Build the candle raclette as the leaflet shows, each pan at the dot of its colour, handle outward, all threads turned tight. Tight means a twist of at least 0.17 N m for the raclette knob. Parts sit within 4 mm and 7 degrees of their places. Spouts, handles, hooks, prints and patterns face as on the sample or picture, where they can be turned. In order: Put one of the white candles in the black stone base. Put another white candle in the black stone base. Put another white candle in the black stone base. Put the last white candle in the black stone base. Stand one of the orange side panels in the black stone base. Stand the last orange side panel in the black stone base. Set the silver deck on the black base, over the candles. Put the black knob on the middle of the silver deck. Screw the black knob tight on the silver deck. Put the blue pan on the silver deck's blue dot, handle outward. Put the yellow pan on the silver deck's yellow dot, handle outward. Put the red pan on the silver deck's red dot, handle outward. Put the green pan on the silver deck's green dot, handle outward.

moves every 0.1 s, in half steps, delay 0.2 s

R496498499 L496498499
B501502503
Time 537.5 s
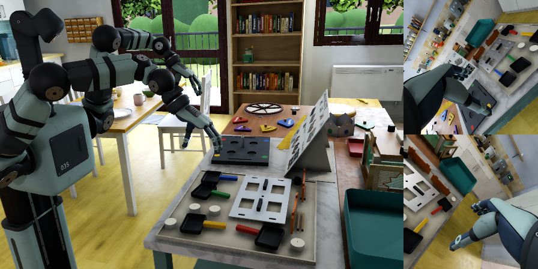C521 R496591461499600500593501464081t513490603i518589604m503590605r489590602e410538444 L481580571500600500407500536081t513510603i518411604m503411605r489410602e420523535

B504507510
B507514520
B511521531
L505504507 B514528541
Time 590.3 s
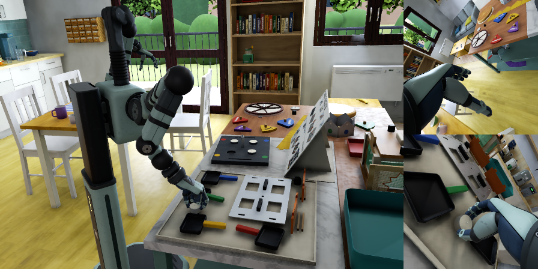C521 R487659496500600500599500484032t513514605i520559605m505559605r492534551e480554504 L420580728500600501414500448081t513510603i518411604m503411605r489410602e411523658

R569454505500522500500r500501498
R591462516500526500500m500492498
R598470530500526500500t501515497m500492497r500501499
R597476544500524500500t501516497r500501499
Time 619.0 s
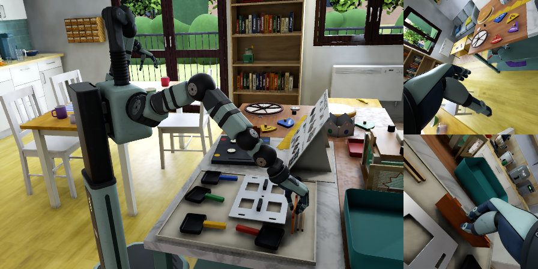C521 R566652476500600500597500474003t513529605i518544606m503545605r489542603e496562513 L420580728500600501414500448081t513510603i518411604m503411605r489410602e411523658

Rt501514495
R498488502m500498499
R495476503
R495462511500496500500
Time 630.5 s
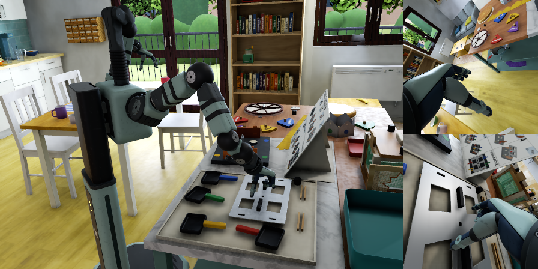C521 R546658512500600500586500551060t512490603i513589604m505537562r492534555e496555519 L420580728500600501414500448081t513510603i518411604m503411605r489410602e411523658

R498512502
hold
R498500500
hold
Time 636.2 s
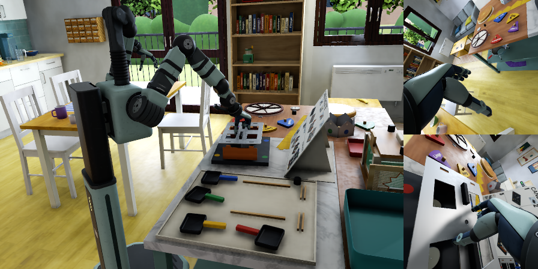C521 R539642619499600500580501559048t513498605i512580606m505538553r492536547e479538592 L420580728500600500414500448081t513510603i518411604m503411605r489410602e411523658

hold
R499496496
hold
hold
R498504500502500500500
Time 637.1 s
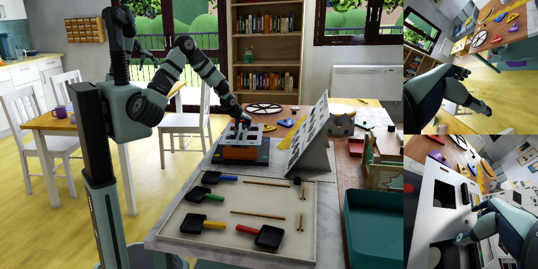C521 R539643619499600501580500559048t513498605i512580606m505538553r492536547e481539591 L420580728500600500414500448081t513510603i518411604m503411605r489410602e411523658

R498508498
R498510498
R498508498
R498504498
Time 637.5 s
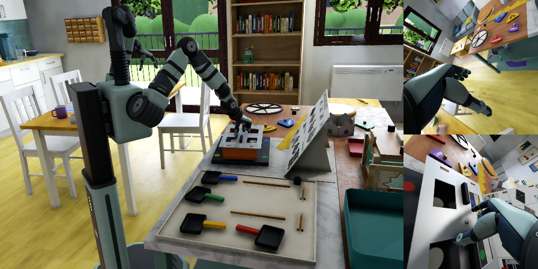C521 R539646619498600502580501559048t513498605i512580606m505538553r492536547e483541591 L420580728500600500414500448081t513510603i518411604m503411605r489410602e411523658

hold
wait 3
Rt497491498i500506499
Rt496486495i500508498
Rt496486495i500510497
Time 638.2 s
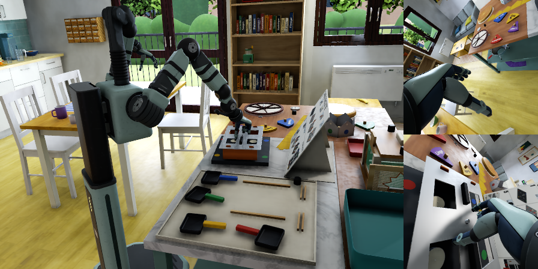C521 R539648619498600502580501559048t513498605i512580606m505538553r492536547e484541592 L420580728500600500414500448081t513510603i518411604m503411605r489410602e411523658

Rt497488494i500511495
R498500500t499498499i502506498
Rt499503502i504502500
Rt500505503i505498502
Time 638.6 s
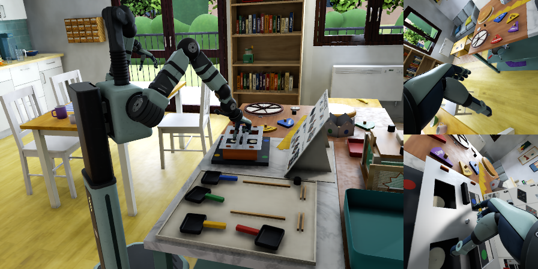C521 R539648619498600502580501559069t508483600i512592602m505538553r492536547e484541592 L420580728500600500414500448081t513510603i518411604m503411605r489410602e411523658

Ri504500500
Rt500501501
hold
hold
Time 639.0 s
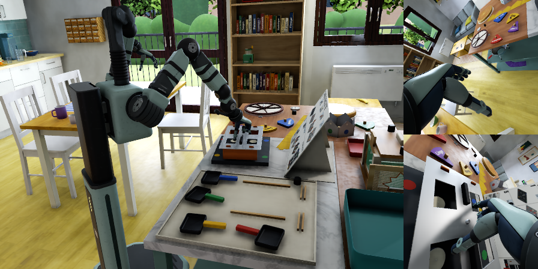C521 R539648619498600502580501559065t508487602i518592603m505538553r492536547e484542592 L420580728500600500414500448081t513510603i518411604m503411605r489410602e411523658

R499486496t504502501i496497501m500499509r500498508
R499470494t505502501
R506452481500504498500i495498500m500499507
R516438465500510500500i498500500m500500503
R528432441500516500500
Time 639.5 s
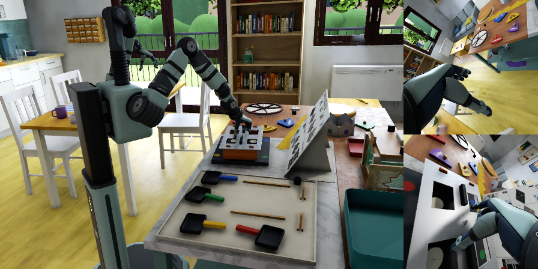C521 R539645619498600502580501559062t511488603i515589604m505537560r492534553e482540591 L420580728500600500414500448081t513510603i518411604m503411605r489410602e411523658

R537434424500520500500
R542438415500522500500
R542438413500522500500
R542440413498522500500
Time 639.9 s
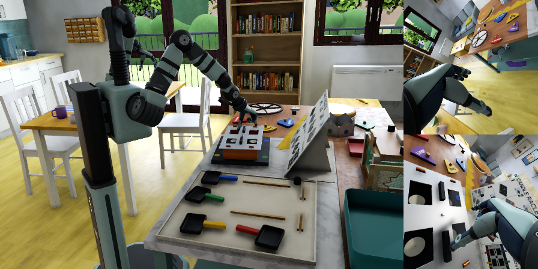C521 R545631608499600502587500550061t513489603i513588604m505537562r492534555e478532582 L420580728500600500414500448081t513510603i518411604m503411605r489410602e411523658

R542442413498522500500
R542444413498524500500
R542446411500524500500
R542446411500524500500
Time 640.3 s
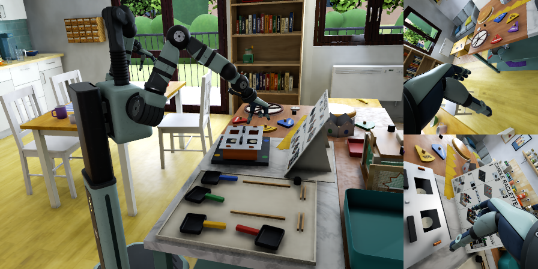C521 R555618589499600501594501535061t513489603i513589604m505537563r492534555e476528572 L420580728500600500414500448081t513510603i518411604m503411605r489410602e411523658

R544448412498524500500
R544448412498524500500
R542450411498524500500
R543452409498524500500
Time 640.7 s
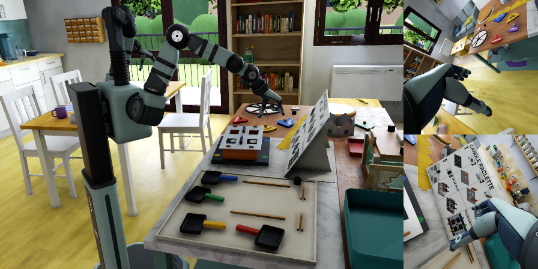C521 R565606570499600501599501517061t513489603i513589604m505537563r492534555e477527564 L420580728500600500414500448081t513510603i518411604m503411605r489410602e411523658

R545456408500524500500
R546462406500524500500
R543478409498524500500
R531528435498518500500
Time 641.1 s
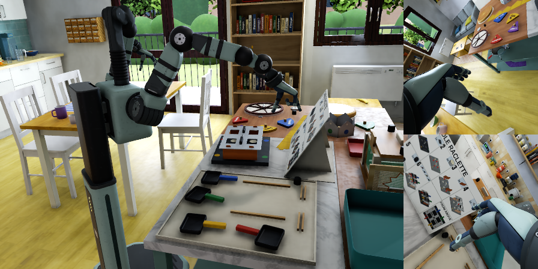C521 R576596550499600501600501499061t513489603i513589604m505537563r492534555e482529557 L420580728500600500414500448081t513510603i518411604m503411605r489410602e411523658

R519578461500512498500
R508602483
R501608496
R498610502498500500500
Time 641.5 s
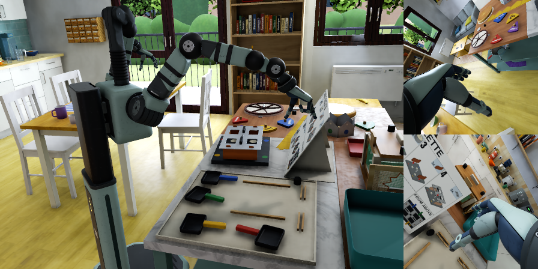C521 R583602536499600500599501485061t513489603i513589604m505537563r492534555e490535551 L420580728500600501414500448081t513510603i518411604m503411605r489410602e411523658

R498610502
R498608502
R498608502
R498600500
